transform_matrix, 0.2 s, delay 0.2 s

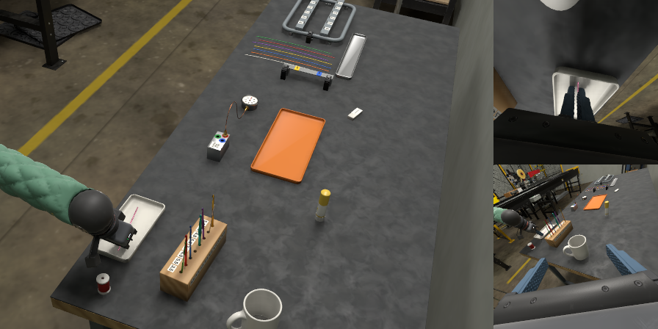R 624 -7 211, 8 92 -38, 99 -11 -5, 110. L 386 476 21, 28 33 -90, -76 65 0, 7. Camera 318 -435 1068, 28 70 -66, 95 -30 8
right matrix: 0.090 0.993 0.077 0.624 0.369 -0.105 0.923 -0.007 0.925 -0.055 -0.376 0.211; gripper: 0.110
left matrix: -0.588 -0.758 0.282 0.386 -0.684 0.652 0.328 0.476 -0.433 0.000 -0.902 0.021; gripper: 0.007

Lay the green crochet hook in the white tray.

right matrix: 0.089 0.993 0.077 0.624 0.369 -0.104 0.924 -0.007 0.925 -0.054 -0.376 0.211
left matrix: -0.581 -0.764 0.279 0.386 -0.694 0.645 0.319 0.476 -0.424 -0.009 -0.906 0.027; gripper: 0.008
